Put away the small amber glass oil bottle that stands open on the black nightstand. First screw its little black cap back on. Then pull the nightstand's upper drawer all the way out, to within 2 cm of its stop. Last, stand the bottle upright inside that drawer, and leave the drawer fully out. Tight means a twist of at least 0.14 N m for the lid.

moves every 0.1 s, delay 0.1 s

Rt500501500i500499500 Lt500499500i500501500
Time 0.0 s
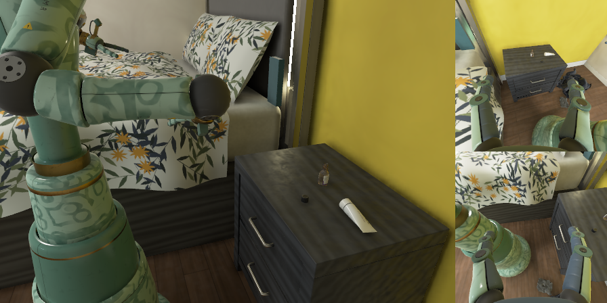C526 R481557393479553583597502523083t500451596i500549597e428527351 L419537485593537499499500400083t500550596i500451597e330536449

R503499503499501500500t500509500i500488500 L502498501501500501500t500490500i500512500
R509499507497503500500t500512500 L507495503502501503500t500488500i500512500
R519500515493505500500t500511499i500490499 L515491506504502506500t500489500i500511500
R530500524489508500500t500508499i500490499 L523486510506503510500t500492500i500510500
R538498530487511500500t500506500i500495500 L531481513507504513500t500494500i500509500
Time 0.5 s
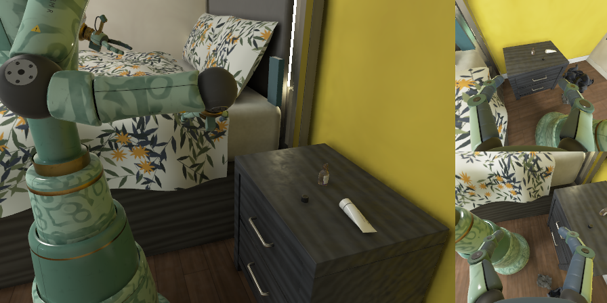C526 R489557399485561578599504516060t500464596i500535597e434529351 L424533487589545498495506400060t500536597i500465597e336537458

R542496534486514500500t500506500i500495500 L536477516508505515500t500495500i500504500
R543495535485515500500t500505500i500496500 L538475517509506516500t500495500i500504500
R543493534485515499500t500500501i500490500e546506518 L537474519509506516500t500499500i500509499
R543491533488518498500t500513499i500472493 L531476518516509515500t500486499i500528493
R542489533491522498500t500501500i500500501 L524479515525514512500t500499500i500499500
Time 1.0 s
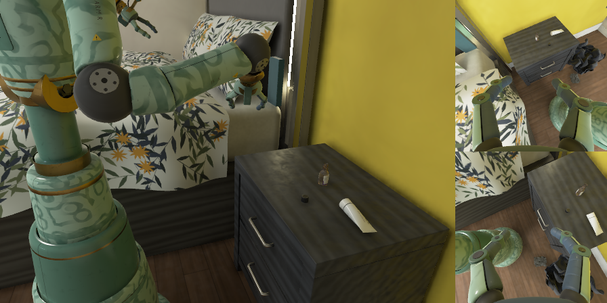C526 R513555418506579561599503487038t500472597i500521596e457533359 L444522497572569500480522404037t500528597i500480596e362528483

R540487533495527498500i500507501 L518481513532518511500t500501500i500492501
R539485533499531496500t500495500i500514502 L515483513535520512500t500505500
R540483532503532495500 L514484513535521513500
R540481532505532495500 L513484513533521515500
R538480530506530495500 L512484513530521516500
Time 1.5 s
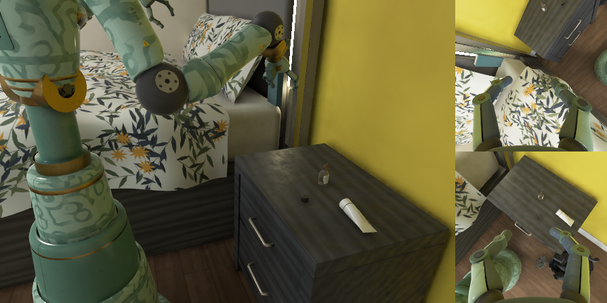C526 R536547435541578548578498437046t500471596i500528597e472536378 L453513505558578522441560446045t500529597i500472597e374512495

R535480528506528494500 L510485512527519515500
R527484523506523494500 L507489509520515512500
R518489515505515496500 L504493505513510509500
R509493507503508497500 L501496502507505505500
R502497502 L500497500
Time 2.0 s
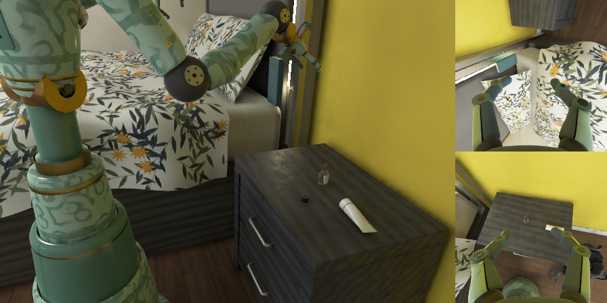C526 R550540446562570537551500414046t500471596i500528597e477535394 L457508509549580535420557483046t500529597i500472597e379502499

hold
hold
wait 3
R497498499 L497499499
hold
L497499499
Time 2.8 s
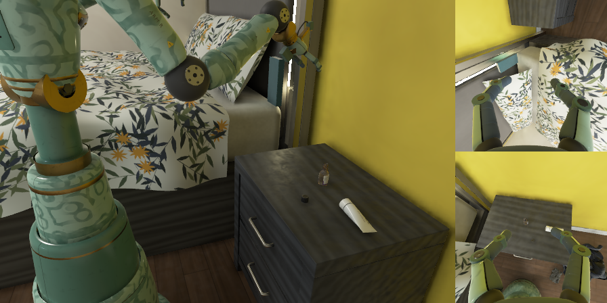C526 R549540446562569536551500414046t500471596i500528597e477536394 L457508509549579535420557483046t500529597i500472597e379502499

hold
hold
R499499499
R499501499 L498501499
R498504499e499507505 L499505499e502508499
R498508499e498512508 L499509500e503513499
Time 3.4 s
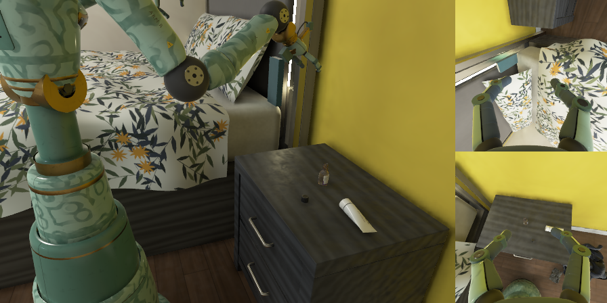C526 R549541446562569536551500414046t500471596i500528597e477537395 L457509509549579535420557483046t500529597i500472597e379504498

R499511500e499515509 L498512500e503516500
R498514500e499517508 L498514500e502517500
R498517499e498521507 L498518499e502521500
R499520499500500500500e498522507 L499521499e502523500
R499524500e497523507 L499524499e501525500
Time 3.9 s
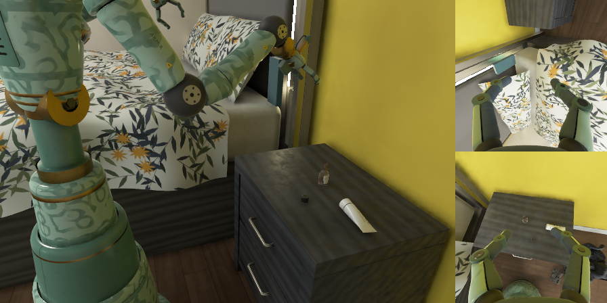C526 R549550446562570536551500414046t500471596i500528597e475547398 L457519509549579535420557483046t500529597i500472597e380514498

R499524500e497523506 L498524500e501525500
R498522499e498523505 L498522500e501524500
R498521499e499522505 L498521499e502523501
R499520500e500522505 L499520499e502523501
R499519500e500522505 L499520500e502523501
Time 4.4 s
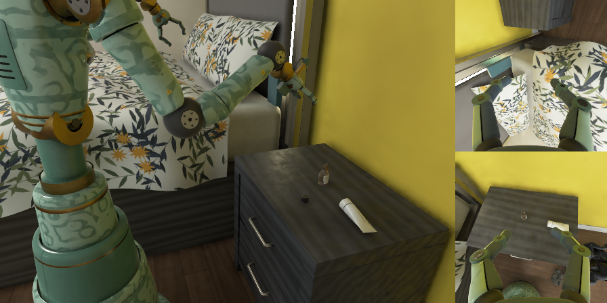C526 R549563446562570536551500414046t500471596i500528597e474560400 L457531509549580535420557483046t500529597i500472597e380527499

R498519499e500522505 L499520500e502523501
R498520499e499522505 L498521499e502523501
R499520500e500521505 L498520499e502522501
R499518500e501520504 L498518500e502521502
R499520499e500521504 L499520500e502522502
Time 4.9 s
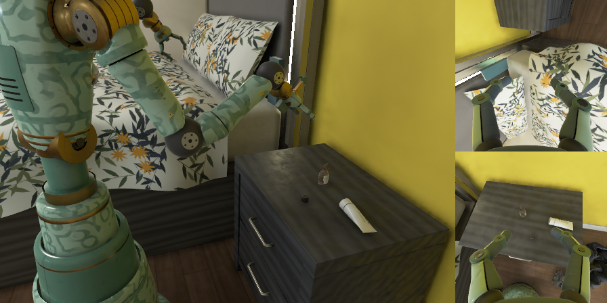C526 R549574446562570536551500414046t500471596i500528597e473572402 L457542509549579535420557483046t500529597i500472597e381539499

R498520499e500522504 L499520499e502522502
R499520500e500522504 L499521499e502523501
R499520500e500521504 L498520499e502523501
R499519499e500521504 L498520499e502522501
R498519499e500521504 L498519500e502522502
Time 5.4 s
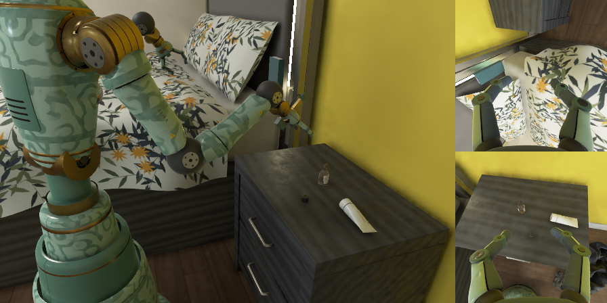C526 R549586446562570536551500414046t500471596i500528597e472583403 L457554509549580535420557483046t500529597i500472597e382552500

R498519500e501521504 L499519500e502522502
R499519500499500500500e501521504 L499519500e503522502
R499518499e501521505 L499519499499500500500e502522502
R499520499e500522504 L499520499e502522502
R499520499e500522504 L498520499e502523502
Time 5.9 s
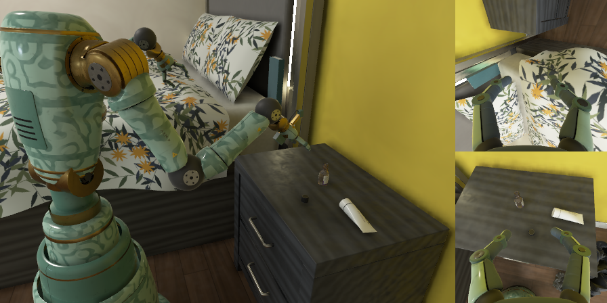C526 R549597446562570536551499414046t500471596i500528597e472595405 L457565509549580535420557483046t500529597i500472597e382564501

R499520500e500522504 L498521500e502524502
R499519500e501522504 L499520500e502523502
R499519500e500522504 L499520499e502523502
R499520499e500522504 L499520499e502523502
R499520499e500522504 L499520500e502523502
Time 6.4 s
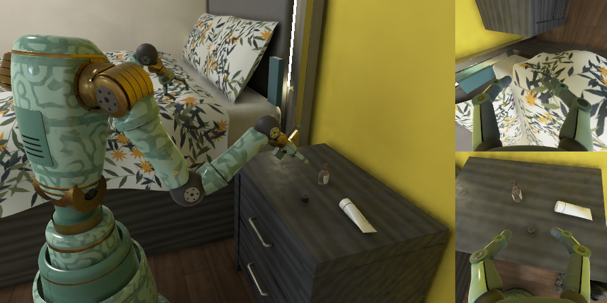C526 R549607446562570536551499414046t500471596i500528597e472605406 L457575509549580535420557483046t500529597i500472597e383574502

R499519500e500522504 L499520500e502523503
R499520500e500522504 L499520499e502523503
R499519500e500522504 L499519499e503523503
R499520499e500522505 L499520499e502524502
R499519499e500522505 L498520499e502524502
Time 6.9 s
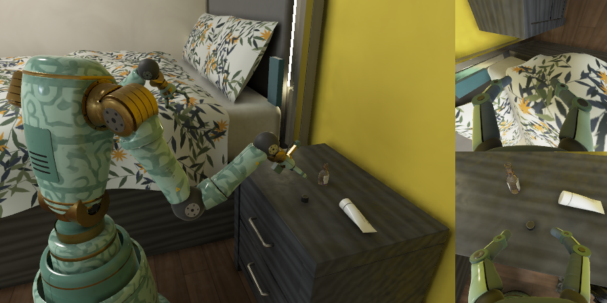C526 R549619446562570536551499414046t500471596i500528597e472619408 L457588509549580535420557483046t500529597i500472597e385589504

R498518500e500522505 L498519500e503523503
R498519500e500522505 L499520500e503523503
R499520500e500522505 L499519499e503523503
R500517499e501522506 L499517499501500500500e504522503
R499513499e503521506 L499513499e505520504
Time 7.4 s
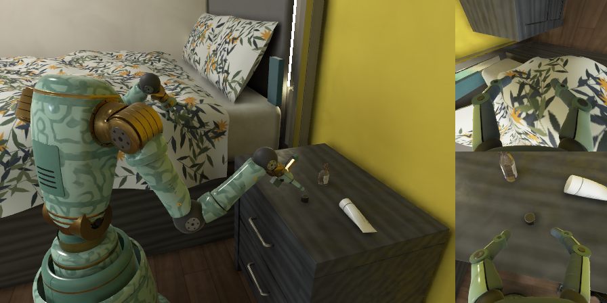C526 R549630446562570536551499414046t500471596i500528597e472631411 L457598509549580535420557483046t500529597i500472597e386601505

R499509500501500500500e502516506 L499510499e504516503
R499506500e500510506 L498506500e502511501
Re499504505 L498503500
L499501499
hold
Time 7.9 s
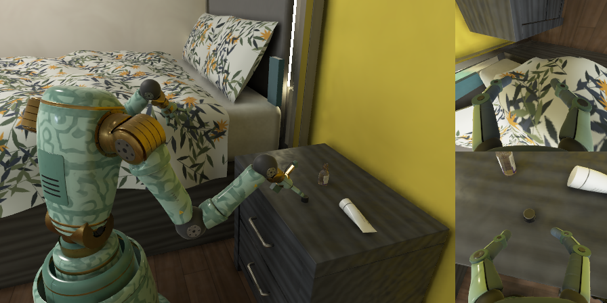C526 R549633446562570536550500414046t500471596i500528597e472636413 L456601509549580535420557483046t500529597i500472597e388606506

hold
hold
hold
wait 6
R502503502t500504500i500494500
R506507504t500516497i500477494
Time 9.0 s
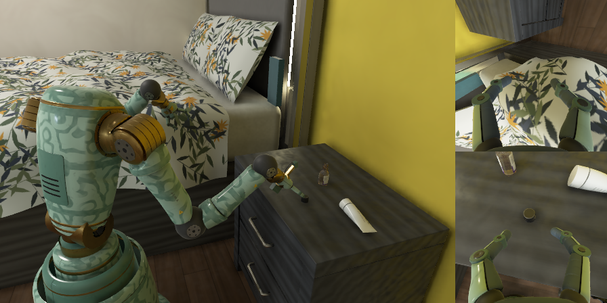C526 R549633446562570536550500414046t500471596i500528597e472636413 L456601509549580535420557483046t500529597i500472597e388606506

R510512507500501500500t500506499i500491499
R513516510t500518495i500477492
R513515509t500496501i500508502
R511512507
R508509505500500500500
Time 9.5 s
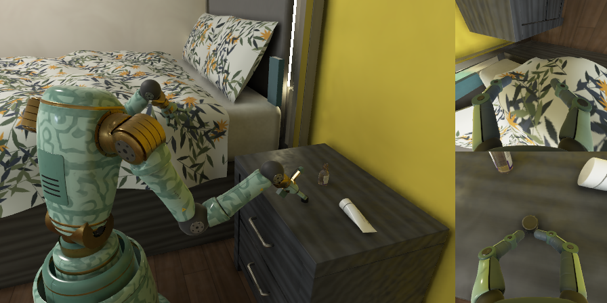C526 R556641450562570536550500413023t500481595i500516596e474635416 L457601509549580535420557483046t500529597i500472597e388606506

R506507504
R503504502
hold
hold
Rt500505500i500494500
Rt500504500i500495500
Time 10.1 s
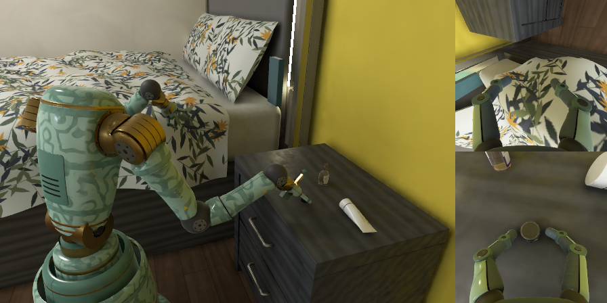C526 R558644452562570535550500413033t500478596i500522596e475634417 L457601509549580535420557483046t500529597i500472597e388606506

Rt500515496i500479493
Rt500504500i500496500
Rt500501500i500499500
Rt500514495i500480492
Rt500526485i500466475
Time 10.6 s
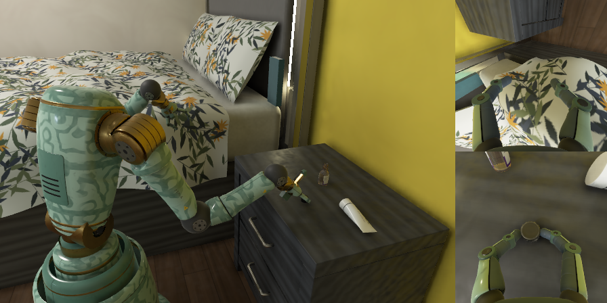C526 R558644452562570535550500413021t500484596i500515596e475635417 L457601509549580535420557483046t500529597i500472597e388606506

Rt500530479i500462465
Rt500529480i500463467
Rt500529480i500462466
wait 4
R500498500
hold
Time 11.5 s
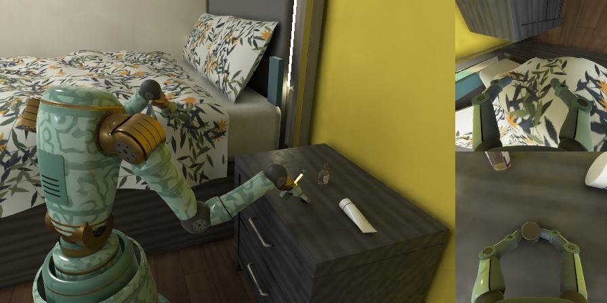C526 R558644452562570535550500413016t500486595i500513595e475634417 L457601509549580535420557483046t500529597i500472597e388606506

hold
hold
R499494500
R499487500
R501476502
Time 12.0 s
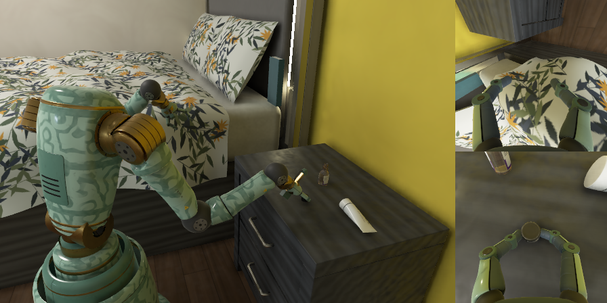C526 R558641452562570536550500413016t500486595i500513595e476634417 L457601509549580535420557483046t500529597i500472597e388606506

R502466504
R505458508
R508457514
R514467524500501500500
R519481532
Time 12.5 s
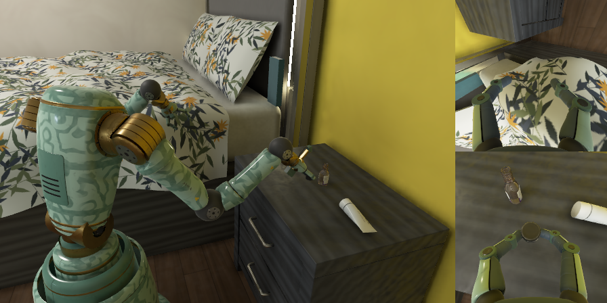C526 R561623457562570535550500413016t500486595i500513595e484628422 L457601509549580535420557483046t500529597i500472597e388606506

R521492534500502500500
R519498531
R513500523500501499500
R507500514
R503500506
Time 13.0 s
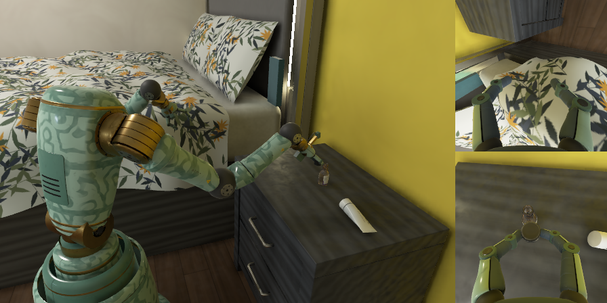C526 R571621473563570533547500412016t500486595i500513595e492617434 L457601509549580535420557483046t500529597i500472597e388606506

hold
hold
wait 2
R504499503
R510500506
R515500509
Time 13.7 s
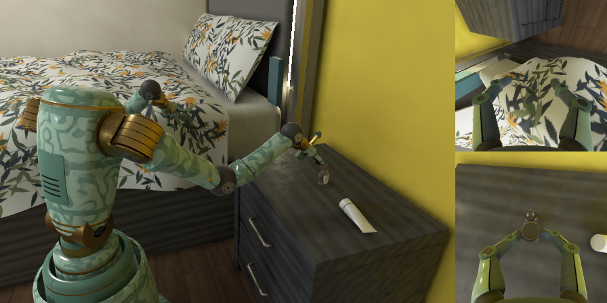C526 R573621474563570534547500412016t500486595i500513595e494614435 L456601509549580535420557483046t500529597i500472597e388606506

R517500509
R512503507
R505505503
R501506500
R499505499
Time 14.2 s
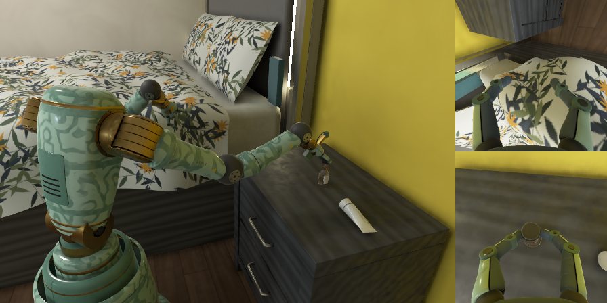C526 R580623478563570534547500412016t500486595i500513595e497609437 L457601509549580535420557483046t500529597i500472597e388606506

R498503499
R498500500
hold
hold
R499501499
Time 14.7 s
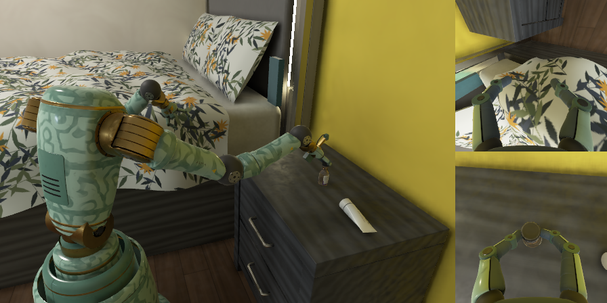C526 R580625478563570534547500412016t500486595i500513595e497609437 L457601509549580535420557483046t500529597i500472597e388606506

R499504499t500523487i500467477
Rt500509497i500486495
Rt500499500i500501500
Rt500497500i500503500
Rt500496500i500504500
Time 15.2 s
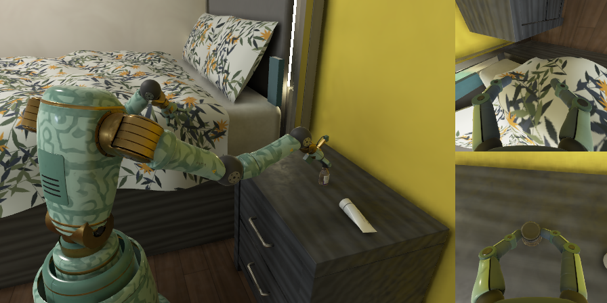C526 R580627478563570534547500412020t500484595i500515596e497609437 L456601509549580535420557483046t500529597i500472597e388606506

Rt500491500i500509500
R498499499t500492501
Rt500495501i500506501
Rt500495501i500506501
R498500499501500498500
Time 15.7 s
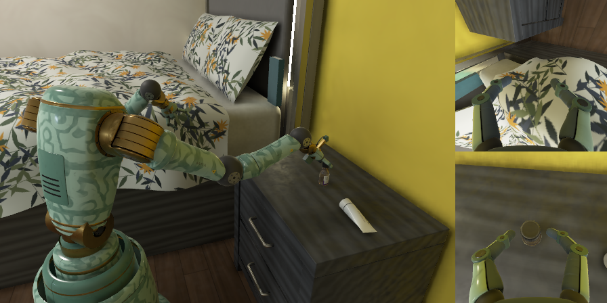C526 R580627478563570534547500412038t500475596i500524597e496610436 L457601509549580535420557483046t500529597i500472597e388606506

R498503499503500496500
R497507499505499492500i500502500
R497510498508499489500i500500499
R497513498509498486500
R497514498509498485500t500501500
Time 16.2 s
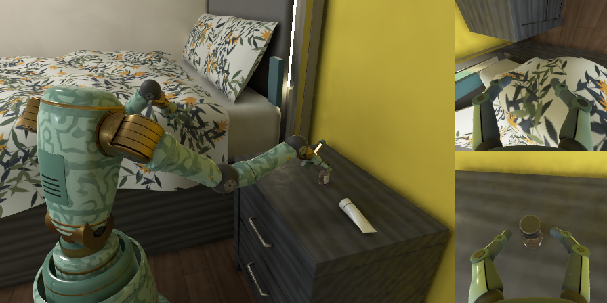C526 R579631477571558540548501412045t500472597i500527597e491618433 L457601509549580535420557483046t500529597i500472597e388606506

R498515499509498484500
R499515499509498484500i500500501
R499514500508498485500
R500512500507498486500
R500508499506499490500
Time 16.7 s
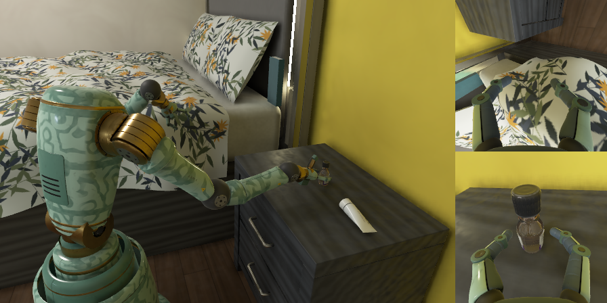C526 R579639477581529550552500415044t500473597i500527597e488624427 L457601509549580535420557483046t500529597i500472597e388606506

R499505498504499494500
hold
R499499499500500499500
hold
Rt500512500i500488500
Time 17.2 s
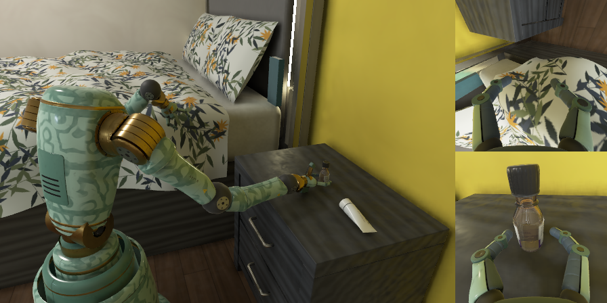C526 R580641477583520552553500415044t500473597i500527597e488624424 L457601509549580535420557483046t500529597i500472597e388606506

hold
R499498500t500512500i500488500
Rt500505499i500492498
Rt500517492i500474487
Rt500528483i500461471
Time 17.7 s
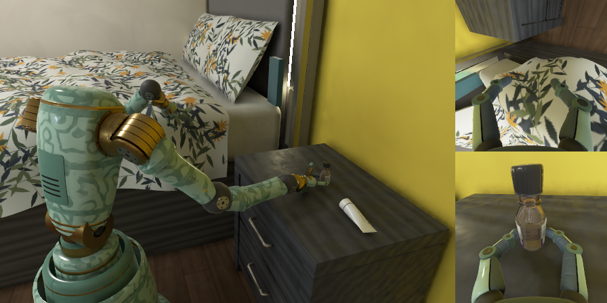C526 R580641477583520552553500415027t500482597i500519598e488624425 L457601509549580535420557483046t500529597i500472597e388606506

Rt500532478i500459464
Ri500460466
Rt500532478i500459465
Rt500531479
hold
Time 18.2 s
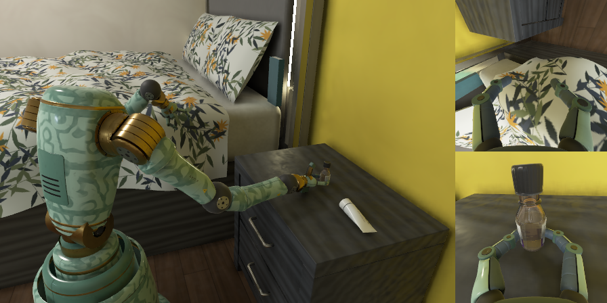C526 R580641477583520552553500415023t500484596i500518596e488624425 L457601509549580535420557483046t500529597i500472597e388606506

hold
R498492500
R496486501
R485482505500497500500
R473482509500493500500
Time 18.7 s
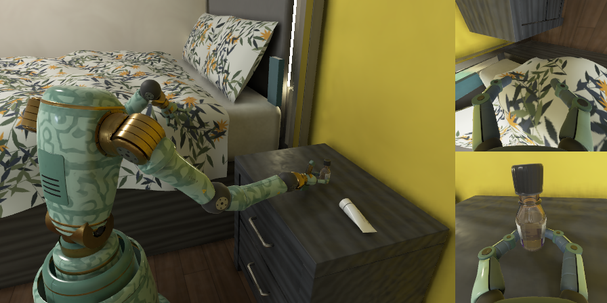C526 R579637478583520552553500415023t500484596i500518596e486626425 L457601509549580535420557483046t500529597i500472597e388606506

R462488514500490500500
R454495517500489500500e479516489
R451498519499488500500
R451498519499488501500
R451498519500488501500
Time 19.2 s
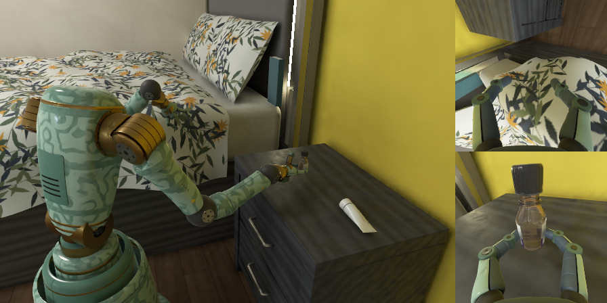C526 R557634486571522567569500427023t500484596i500518596e475634420 L456601509549580535420557483046t500529597i500472597e388606506

R450498519500488500500 Li500501500
R450498519500488500500 L500501501499500501500t500490498i500515497
R451498519500488500500 L501503502498500502500t500497500i500503500e499495503
R452498519500488500500 L504507504496500505500t500485497i500520495e500490506
R452499519500488500500 L506511506495500507500t500503501i500495501e502487506
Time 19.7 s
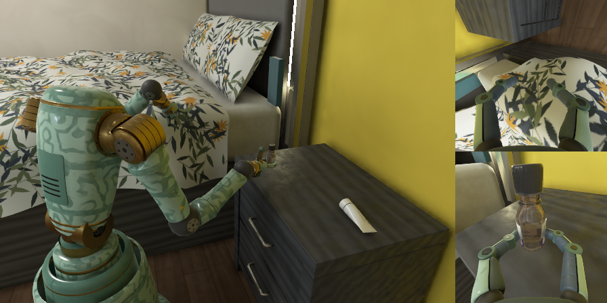C526 R530633497555522581583500444023t500484596i500518596e464639417 L457602510547582533418555482033t500523596i500479596e388604507

R452499519500488500500 L508514508493499509500e505487505
R451499519501487500500 L509517510491499511500e510490502
R451502519501487500500 L510518511491499512500t500503500
R452506518500488500500 L511518510491499512500
R454511518500489500500 L511518510491499511500
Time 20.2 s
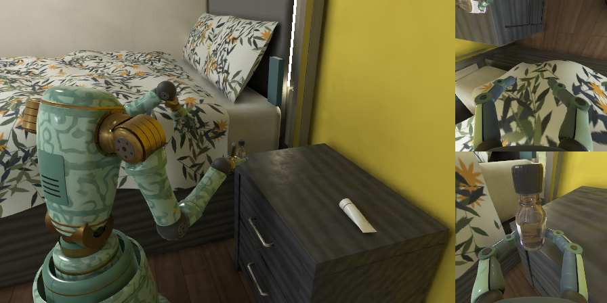C526 R504634508535522591593500464023t500484596i500518596e456641416 L462612515530593521410535474039t500526597i500475597e394599507

R455516518501489500500e494500499 L511518511491499511500
R456520517501489499500 L510518511492499512500
R457522516501489499500 L510517510492499512500
R459521515501490500500 L509516509492499510500
R464519514501491500500 L507513507494499508500
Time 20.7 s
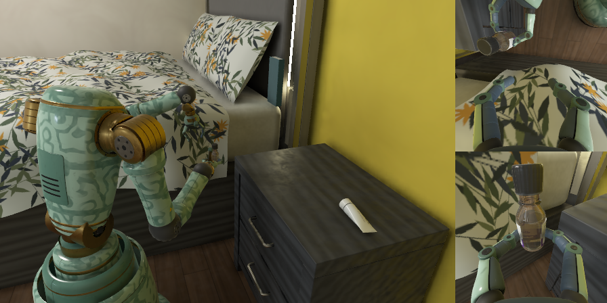C526 R480644518516521597599500484023t500484596i500518596e453641416 L468622521508599506406510469040t500526597i500475597e406594503

R474514510501493500500 L504509505496499506500
R484508506500496500500 L502505503498500504500
R492503503 L500502500499500502500
hold
L499499499
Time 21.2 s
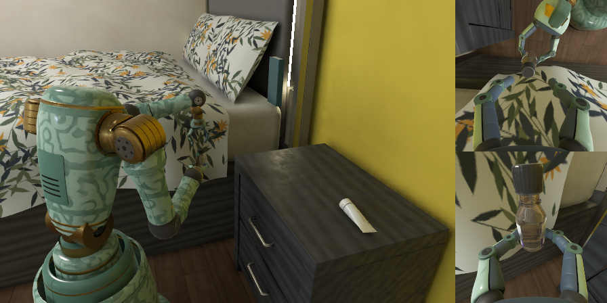C526 R470650522507520598600500492023t500484596i500518596e453641418 L470626523500600500405500468040t500526597i500475597e411591501

hold
hold
hold
hold
R505497499
